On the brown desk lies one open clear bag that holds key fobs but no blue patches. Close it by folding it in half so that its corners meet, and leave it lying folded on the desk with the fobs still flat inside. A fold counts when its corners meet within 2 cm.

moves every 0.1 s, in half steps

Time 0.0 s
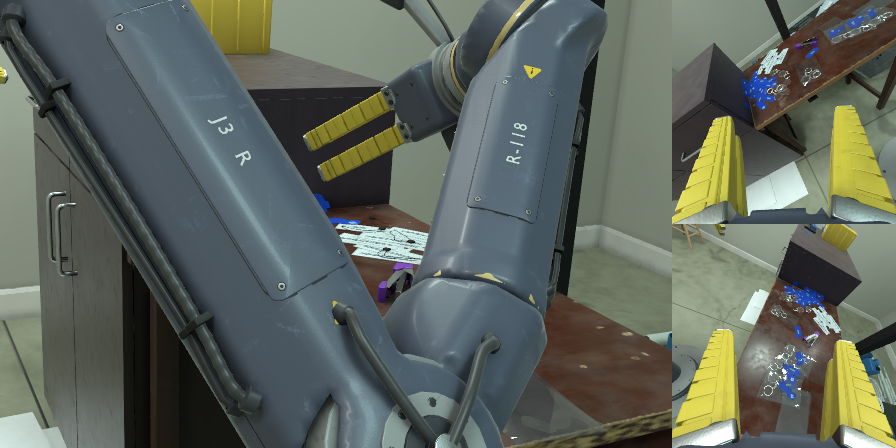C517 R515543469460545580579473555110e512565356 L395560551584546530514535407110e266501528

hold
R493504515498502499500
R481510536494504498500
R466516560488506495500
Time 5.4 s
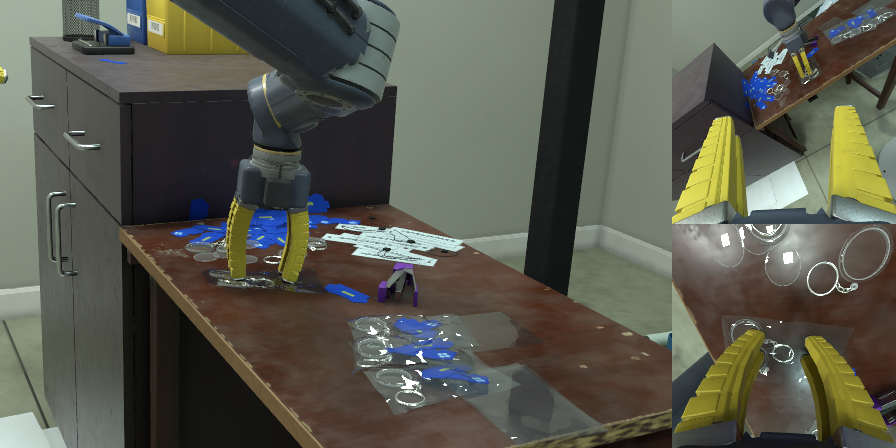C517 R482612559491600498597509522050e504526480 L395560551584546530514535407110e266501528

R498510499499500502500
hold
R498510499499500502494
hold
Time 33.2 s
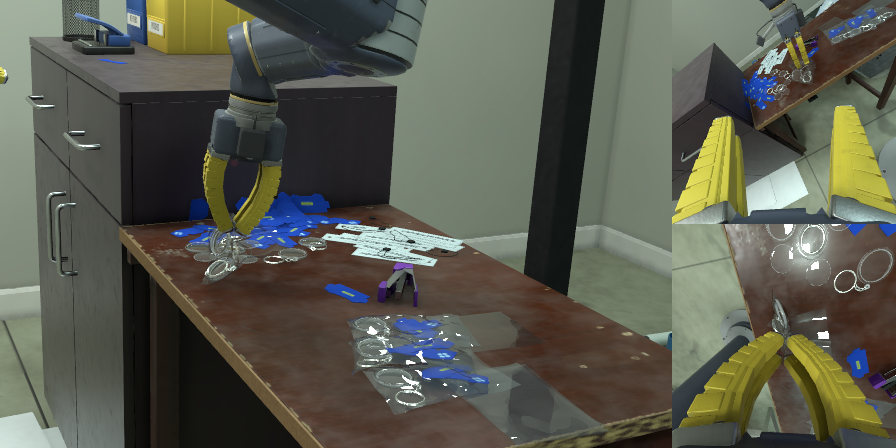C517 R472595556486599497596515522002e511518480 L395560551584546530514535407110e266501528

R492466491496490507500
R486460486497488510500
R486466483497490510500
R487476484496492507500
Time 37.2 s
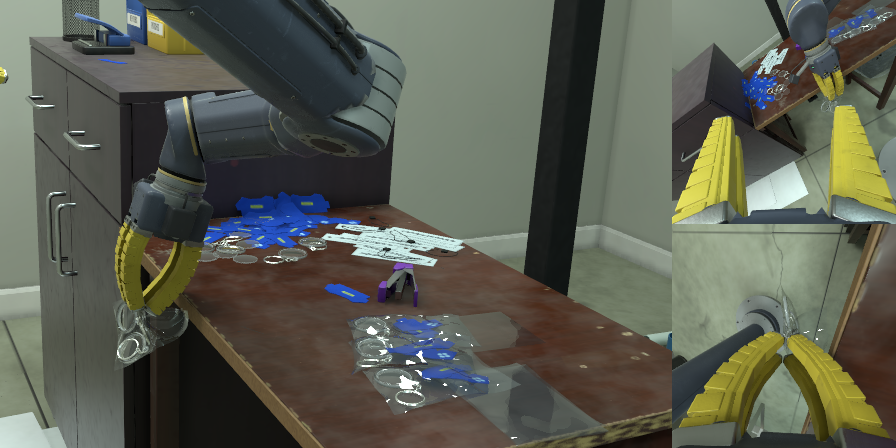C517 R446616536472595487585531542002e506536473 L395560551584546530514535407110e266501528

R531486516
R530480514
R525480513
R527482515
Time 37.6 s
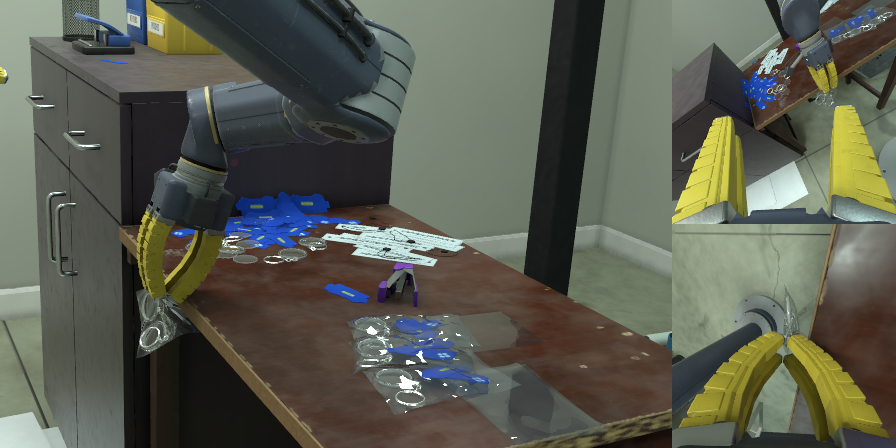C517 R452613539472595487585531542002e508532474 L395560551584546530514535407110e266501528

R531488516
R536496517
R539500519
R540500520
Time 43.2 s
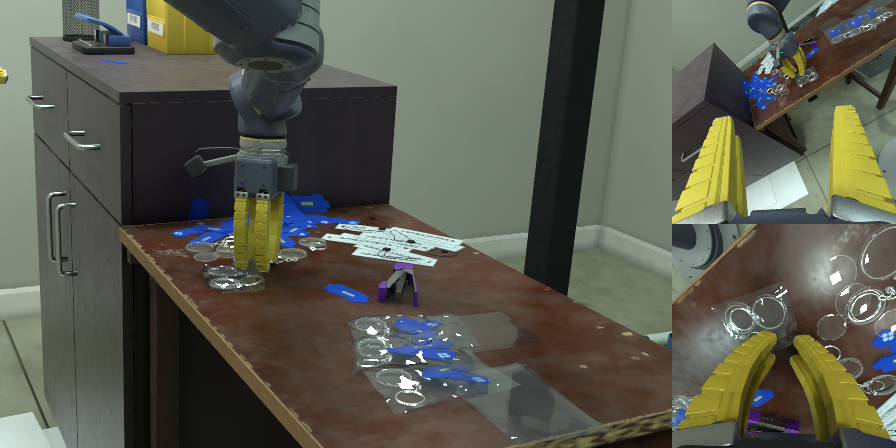C517 R480611566498599490518510598019e486520492 L395560551584546530514535407110e266501528

R501486508502500501500
R501478506506502499540
R503466500511508496538
R501458496517514496540
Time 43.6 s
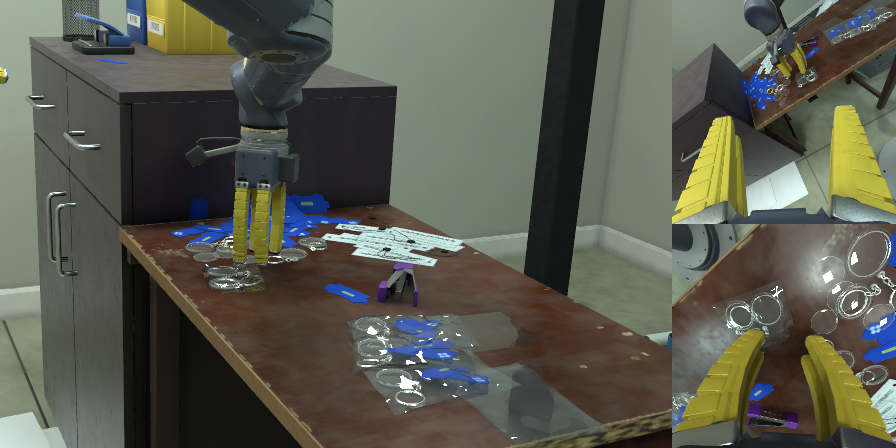C517 R480607567499600494520506598057e492517491 L395560551584546530514535407110e266501528

R495454491521518497540
R489458485522522495540
R486464486524524494500
R485470487522524492500
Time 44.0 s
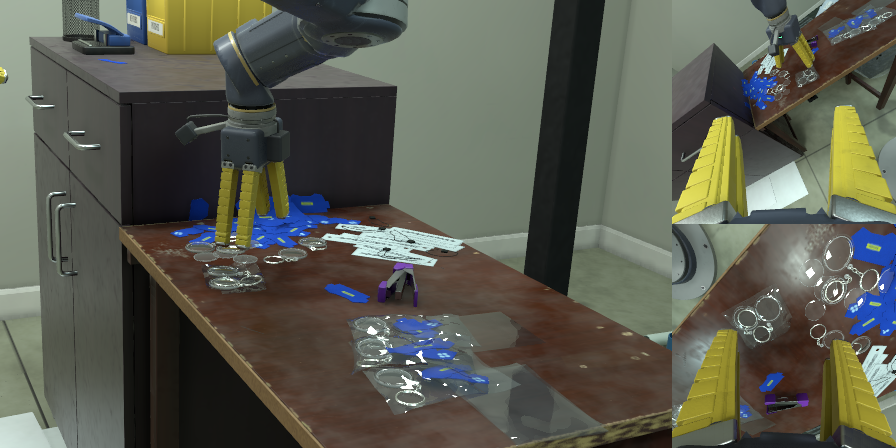C517 R478598565504599510534489593110e509512484 L395560551584546530514535407110e266501528

R488476490519520493500e531498479
R489484494518516494500e521504484
R494494495511510496500
hold
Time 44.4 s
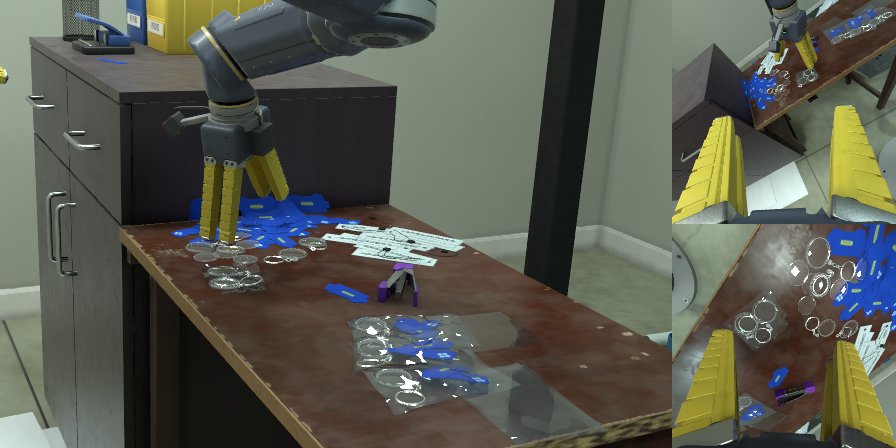C517 R476594563510597522544476586110e514511480 L395560551584546530514535407110e266501528

R500500500
hold
R501500498500500500460
R505504497497492497460
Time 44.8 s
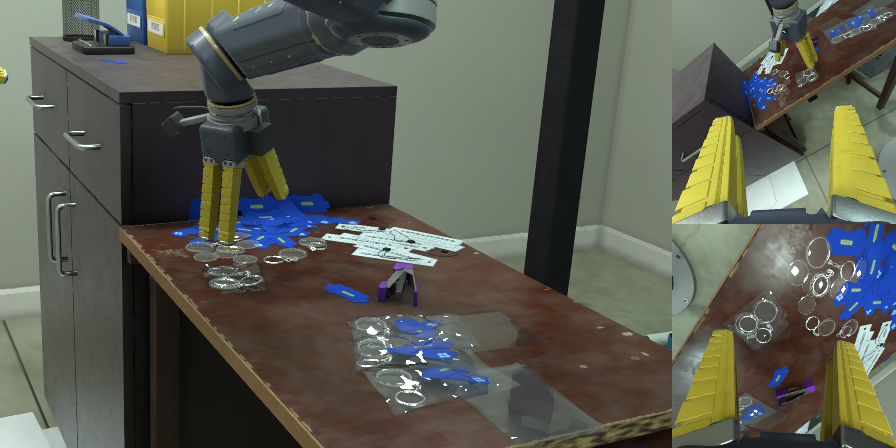C517 R476594563511597522544476587110e514511480 L395560551584546530514535407110e266501528

R511508493493482496460
R515512492488474495500
R515514489487468494460
R515516489486464491460
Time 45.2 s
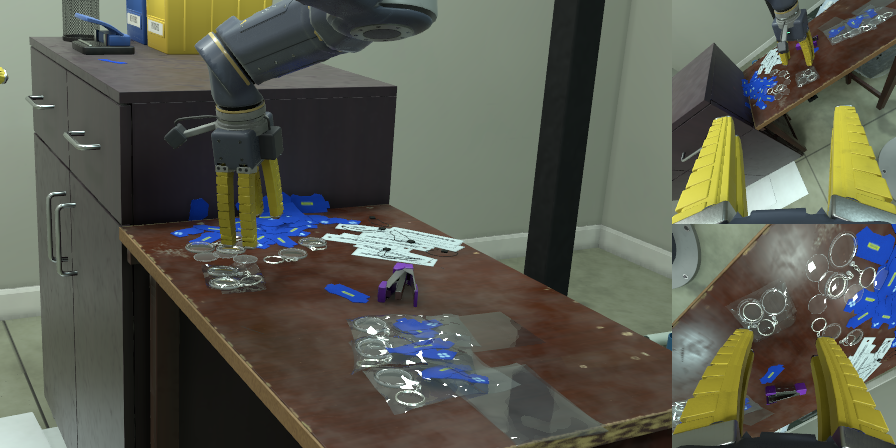C517 R479597561511598516524482595069e514510481 L395560551584546530514535407110e266501528

R513518490486464491469
R512520492485466493500
R511522493485466493500
R508526496485466493500
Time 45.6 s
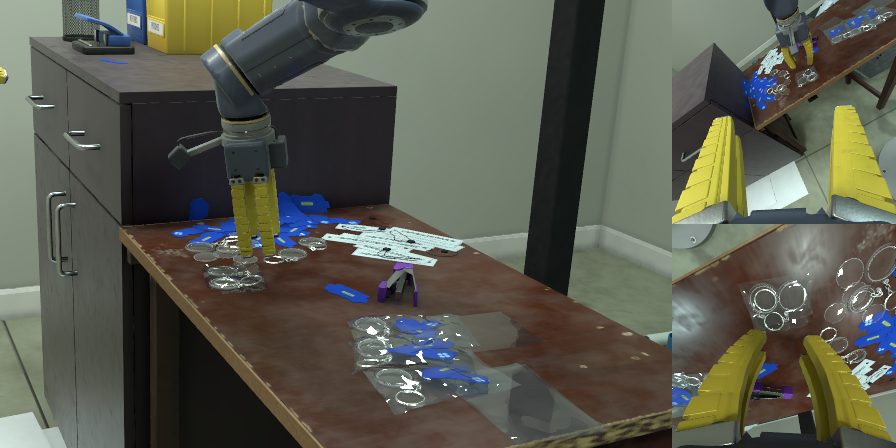C517 R482601559514599509498492600046e511509483 L395560551584546530514535407110e266501528

R505526497486466491500
R503524497488472493500
R501518498491478495500
R498510499494488498500
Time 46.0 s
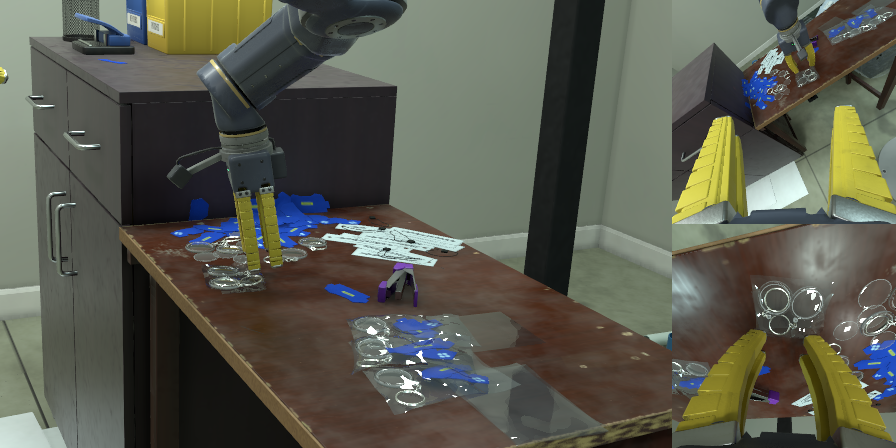C517 R482606559517599504479500598046e506510486 L395560551584546530514535407110e266501528

hold
R500500500
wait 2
R500506500500498500500
R502512501503498500500
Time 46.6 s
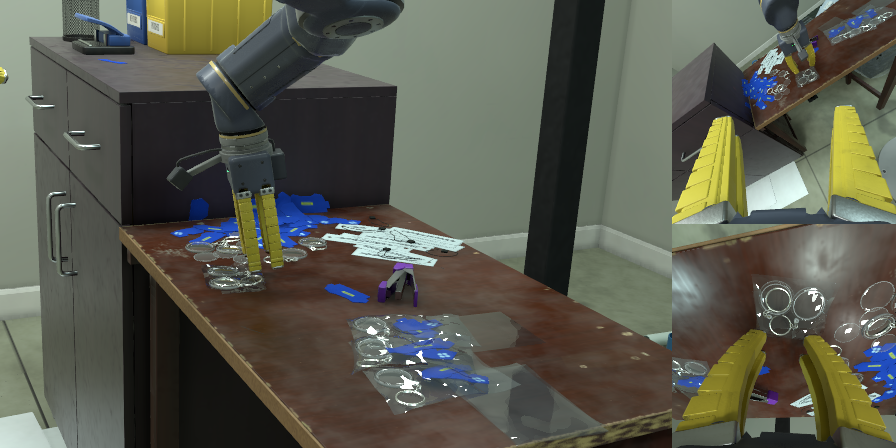C517 R482606559517599503478500598046e505510487 L395560551584546530514535407110e266501528

R503514503
R506512502
R507512501
R510510500
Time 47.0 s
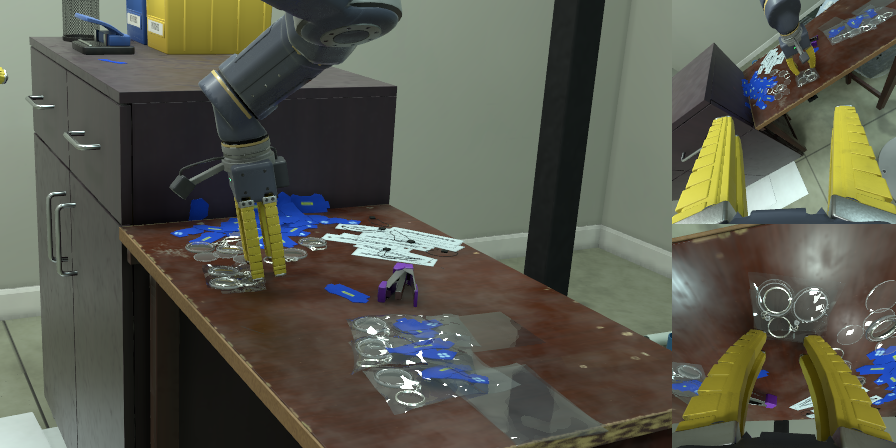C517 R483609559517598505478499597046e505512486 L395560551584546530514535407110e266501528

R512508502
R513506503
R513506503
R513504503
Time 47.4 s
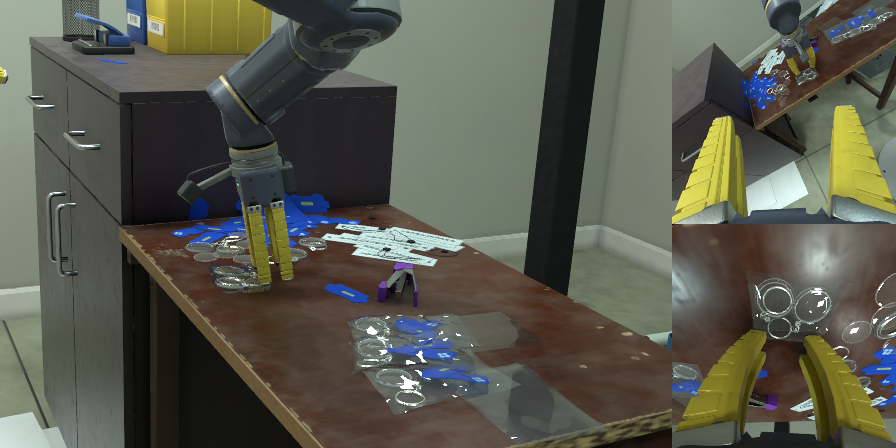C517 R486610560517598504478499597046e505513486 L395560551584546530514535407110e266501528

R513504503
R513502503
R510502503
R507500501
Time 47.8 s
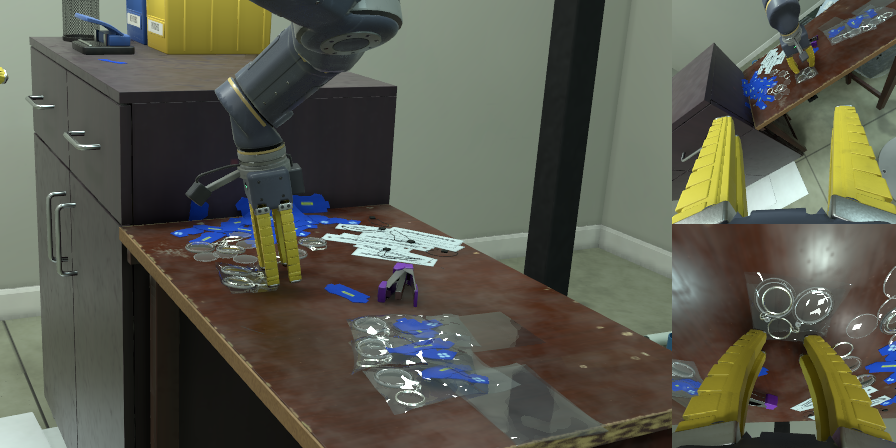C517 R488611560517598505478499597046e505514485 L395560551584546530514535407110e266501528

R503500500
hold
hold
R500494500497500500500
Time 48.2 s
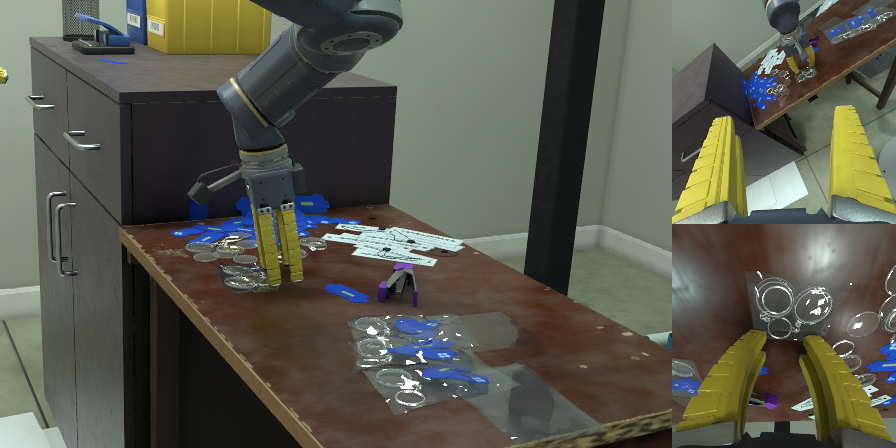C517 R489611560517598505478499597046e505513485 L395560551584546530514535407110e266501528

R500486500
R499472502500500497500
R494460501501500496540
R487450500502500494540
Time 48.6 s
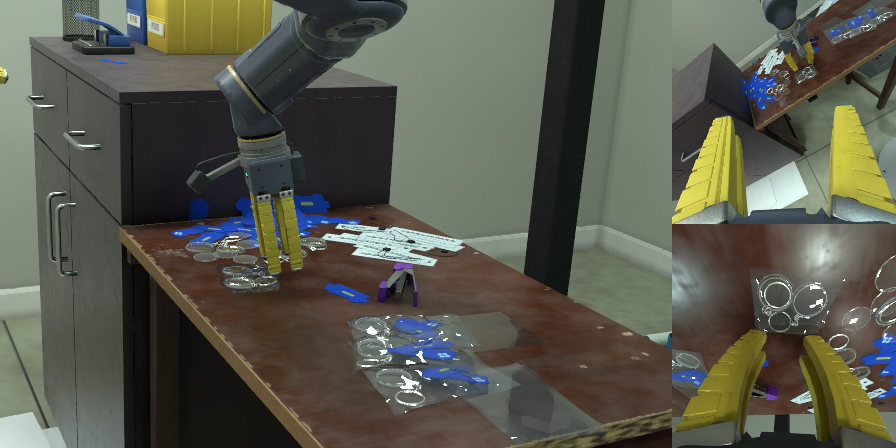C517 R488606560518598504478500597046e506509486 L395560551584546530514535407110e266501528

R482446500501500493540
R478452498500500490540
R477458496500502490540
R481472497501502493540e495482506
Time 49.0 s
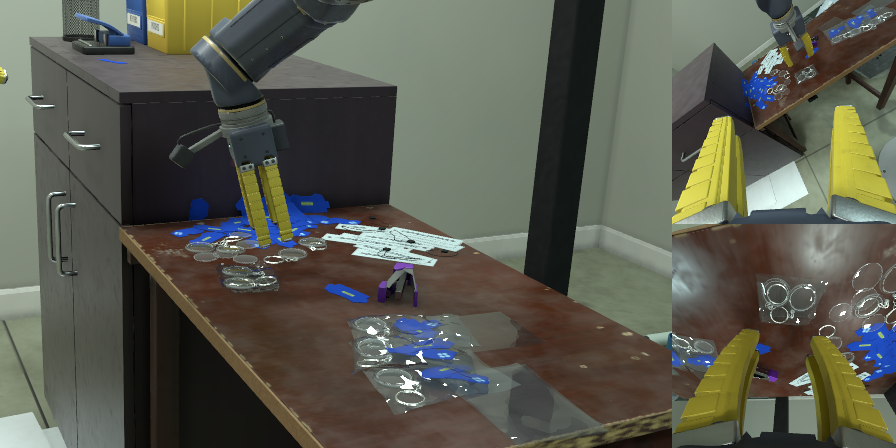C517 R484596560524597505478500597063e506501488 L395560551584546530514535407110e266501528

R487482500501500496540
R494494498
hold
R500500500
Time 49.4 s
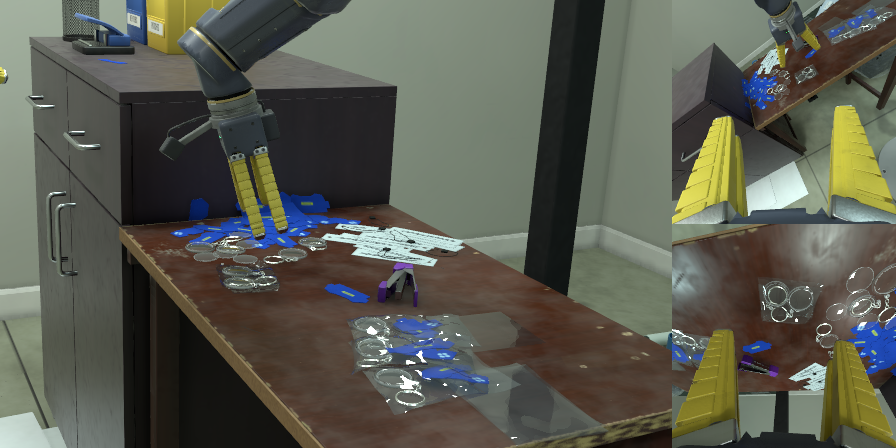C517 R482593559527596506478500598110e506500489 L395560551584546530514535407110e266501528

hold
hold
R501476496504500498500
R502448488507500498500
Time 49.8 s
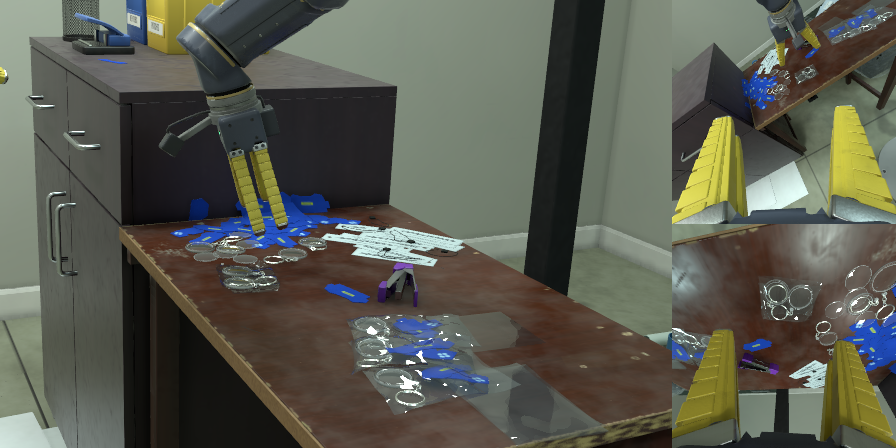C517 R482590559528596508478498598110e507498488 L395560551584546530514535407110e266501528

R503428468510500498500
R504424449511500496500
R505430429511500496500
R505440419508500496500
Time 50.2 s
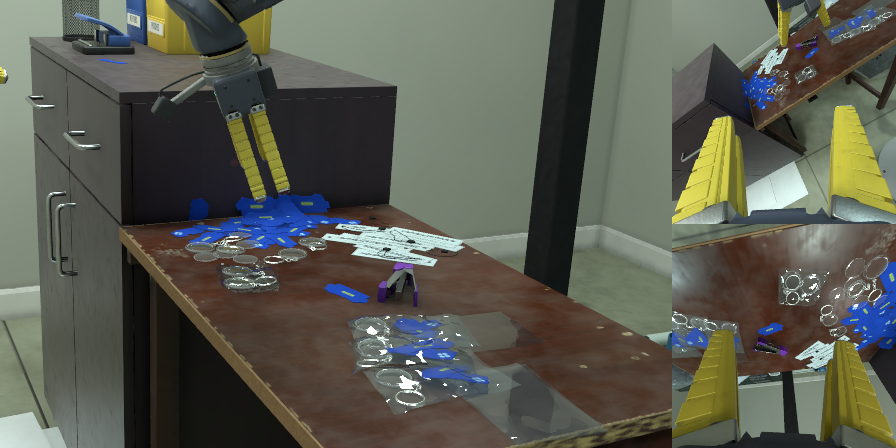C517 R483575547530594516477490597110e518485482 L395560551584546530514535407110e266501528

R506456424506500499500
R504470439503502500500
R501488464
R500496487498500499500
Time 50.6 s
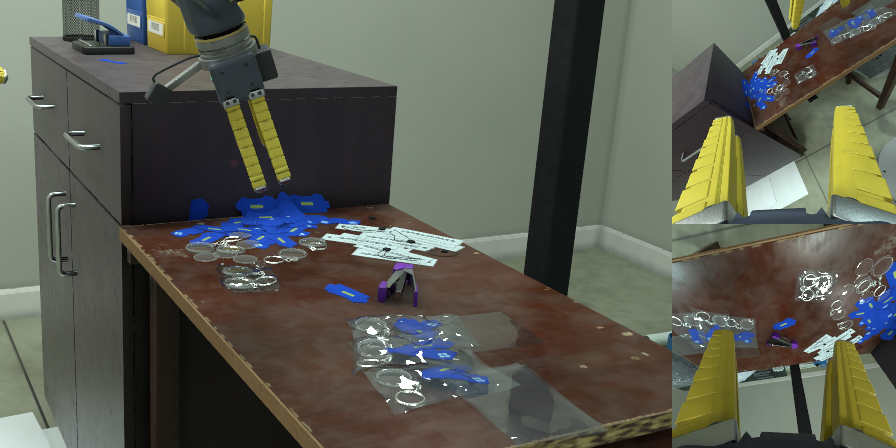C517 R484569537530593519478488597110e526478476 L395560551584546530514535407110e266501528

hold
hold
hold
hold
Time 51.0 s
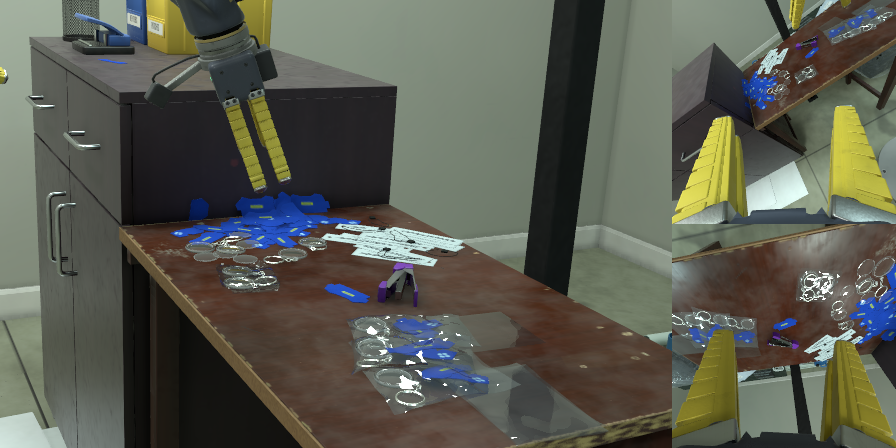C517 R484569537531593518478488597110e526478476 L395560551584546530514535407110e266501528

hold
hold
hold
hold
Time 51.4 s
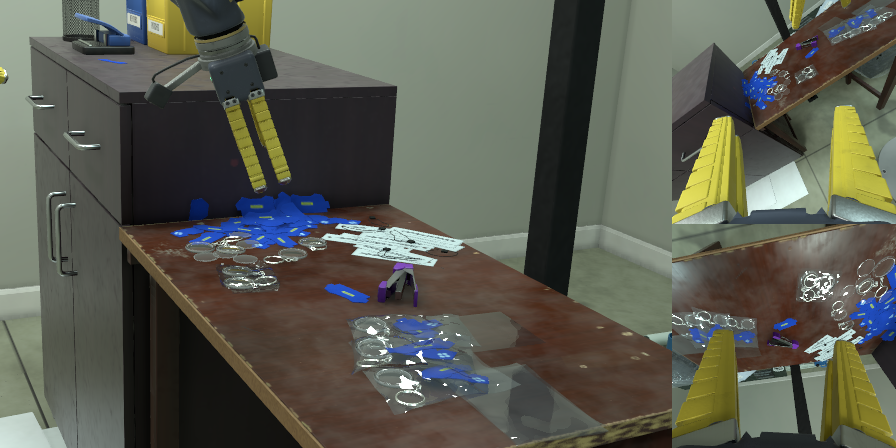C517 R484569537531593518478489597110e526478476 L395560551584546530514535407110e266501528

hold
hold
hold
hold
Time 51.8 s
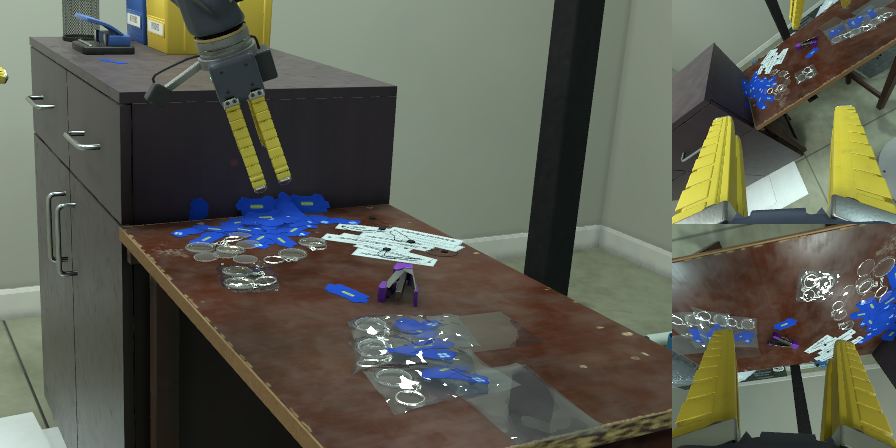C517 R484569537531593518478489597110e526478476 L395560551584546530514535407110e266501528

done
